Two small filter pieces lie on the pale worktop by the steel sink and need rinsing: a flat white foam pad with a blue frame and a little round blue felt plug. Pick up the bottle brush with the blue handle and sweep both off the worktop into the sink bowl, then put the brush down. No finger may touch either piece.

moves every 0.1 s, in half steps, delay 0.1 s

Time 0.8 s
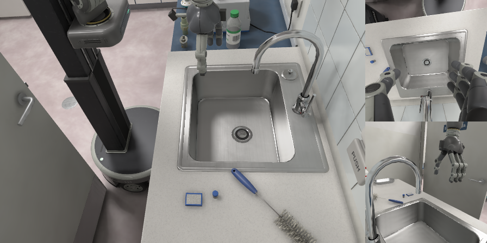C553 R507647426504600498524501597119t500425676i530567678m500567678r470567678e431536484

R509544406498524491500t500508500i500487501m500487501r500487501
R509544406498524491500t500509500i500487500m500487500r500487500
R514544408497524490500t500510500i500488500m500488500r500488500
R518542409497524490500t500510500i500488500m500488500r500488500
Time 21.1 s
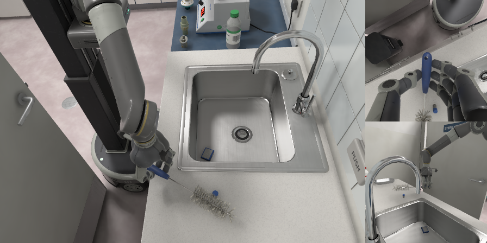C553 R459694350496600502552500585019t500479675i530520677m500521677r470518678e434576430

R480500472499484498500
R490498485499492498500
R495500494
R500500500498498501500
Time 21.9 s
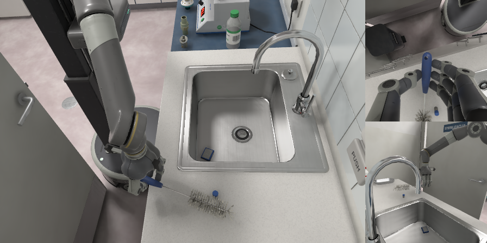C553 R454694343495600501540500592019t500479675i530520677m500521677r470518678e431580426

R500510500
R501522502
R500534500
R500538500
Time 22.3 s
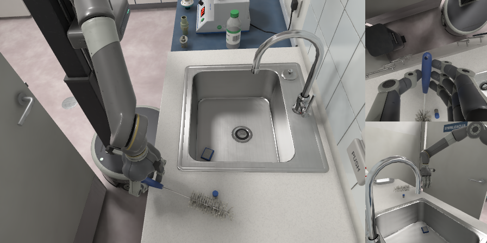C553 R454697343495600501540500592019t500479675i530520677m500521677r470518678e431581426

R501532504
R503520508
R508510517e512496506
R510504525
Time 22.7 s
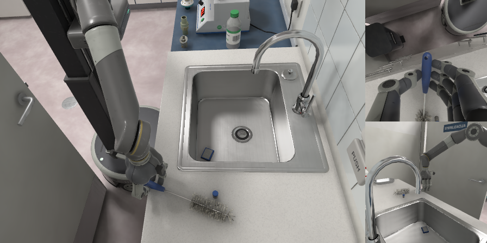C553 R455703344495600502540500592019t500479675i530520677m500521677r470518678e432584424

R513500533
R515498534
R515500534502500499500
R515500534
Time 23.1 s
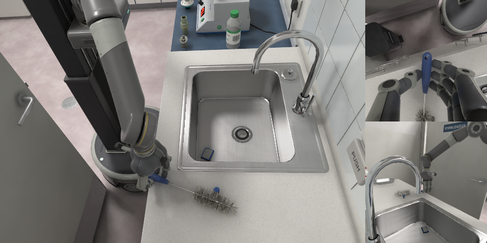C553 R458704351496600501540501592019t500479675i530520677m500521677r470518678e434580428

R515500534
R517498535
R516498536
R515500534
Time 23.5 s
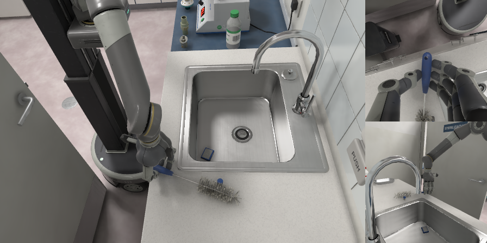C553 R461704359496600502540500592019t500479675i530520677m500521677r470518678e436576431

R515498534
R516500536
R515498534
R515498534
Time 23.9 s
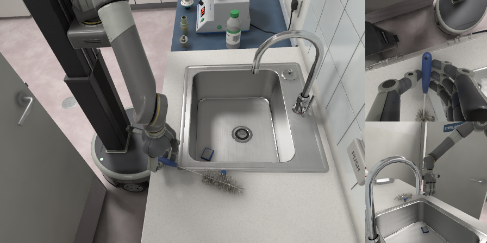C553 R464704367496600502540500592019t500479675i530520677m500521677r470518678e438572435

R515500534
R515500534
R515500534
R516500536
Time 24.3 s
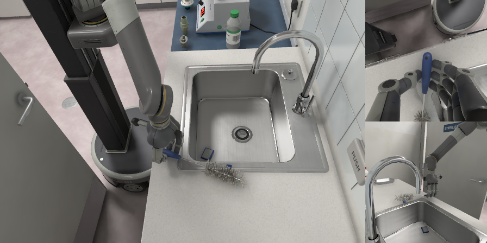C553 R468704374496600502540500592019t500478675i530520677m500520677r470517677e439568439

R515500534
R515498534
R515498534
R515498534
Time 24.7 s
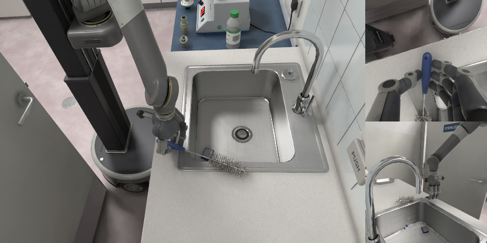C553 R471704382496600502540500592019t500478675i530520677m500520677r470517677e441565442

R516500536
R515498534
R511490527e510486523
R508482519
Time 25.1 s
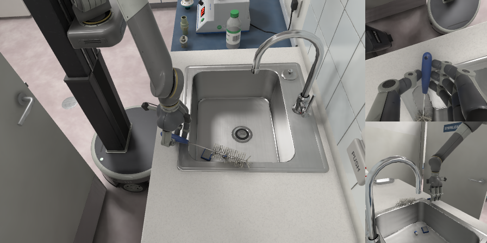C553 R474703389496600502540500592019t500478675i530520677m500520677r470517677e443563446

R505486509
hold
hold
hold
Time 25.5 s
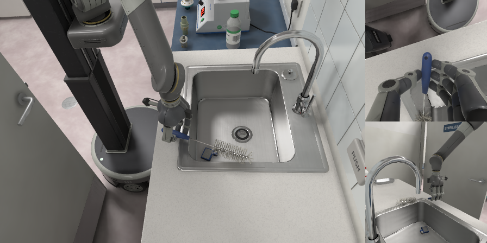C553 R475701391496600502540500592019t500478675i530520677m500520677r470517677e444561449

R501492494
R500486484
R501482463500500497500
R503480446499498496500
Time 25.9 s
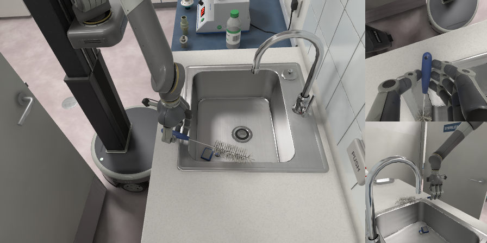C553 R475699388496600502540500592019t500478675i530520677m500520677r470517677e443561449

R504484428498498494500
R506490414498498494500
R507494405498498494500
R505498404498498491500
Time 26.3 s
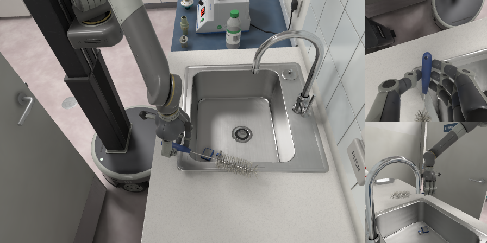C553 R476696372500600501538499592019t500478675i530520677m500520677r470517677e441566442

R506504408498498491500
R504508412497498492500
R506520424498498494500
R504528438498498494500
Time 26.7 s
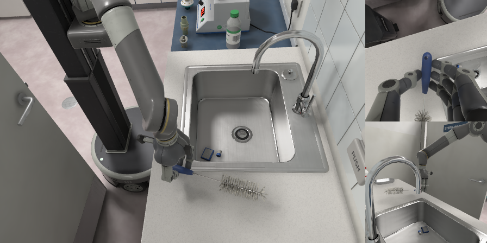C553 R478697351505600501537498593019t500478675i530520677m500520677r470517677e438579431

R502536455
R501538469
R502534483498500497500
R503526490
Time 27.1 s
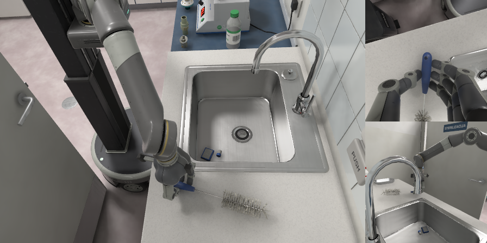C553 R478706342506600501536497593019t500478675i530520677m500520677r470517677e438592424

R500516497
R500510500
hold
hold
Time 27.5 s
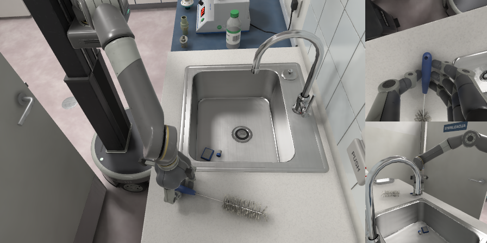C553 R478709342507600500536497593019t500478675i530520677m500520677r470517677e437595422

hold
R500498500t500515494i500490497m500496499r500491497
R500494500t500505498i500497499m500498500r500497499
R500492500t500499500i500501500m500501500r500501500
R498492501t500498500i500502500m500502500r500502500
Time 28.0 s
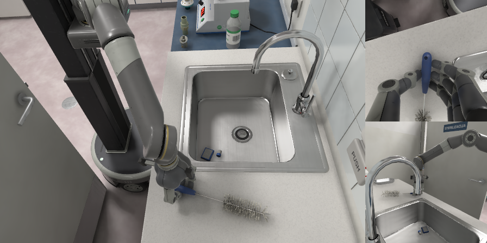C553 R478708341507600500536498593020t500477676i530520677m500521677r470518678e437595423

R498490501t500497500i500503500m500504500r500503500
R498484501t500496500i500504500m500505500r500504500
R498472501t500488500i500512500m500513500r500514500
R497460502t500480500i500520500m500520500r500519500
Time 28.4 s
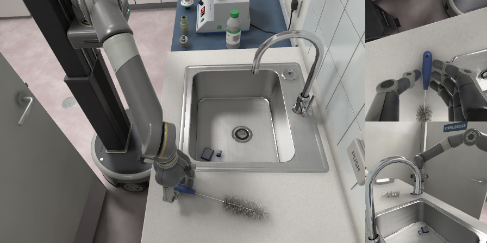C553 R478705342508600500536498593028t500474676i530524677m500525677r470522678e437593423

R494446505t500474500i500523501m500526501r500525500
R490438513t500471500i500527501m500527501r500529500
R487430523t500471500i500529500m500528500r500530500
R487426528t500472500i500531500m500527500r500526500e495436532
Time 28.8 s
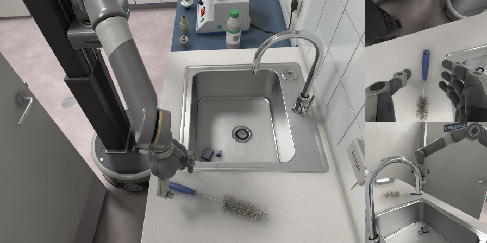C553 R477693344508600499536498593083t500447676i530551679m500553679r470550678e435585426

R485430530t500470500i500525500m500529500r500528500
R488440527t500475501i500526500m500524500r500527500
R489458519t500481499i500517499
R494474512t500491499m500507499
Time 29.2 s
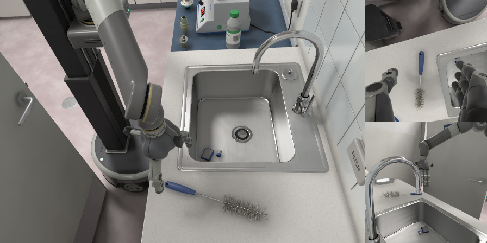C553 R474679349508600499536498593149t500415677i530586679m500587679r470586679e433571433

R498488507t500495499
Rt500497499
R500500500
hold
